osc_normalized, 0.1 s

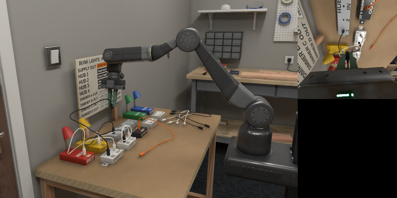R 715 126 202, -3 25 -97, -99 -14 0, 12. Base. Camera 81 1183 567, 37 -89 -27, -92 -38 -1

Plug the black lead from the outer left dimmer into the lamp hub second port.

[0.021, -0.105, -0.059, 0.099, -0.001, -0.135, 1.00, 0.000, 0.000, 0.000]
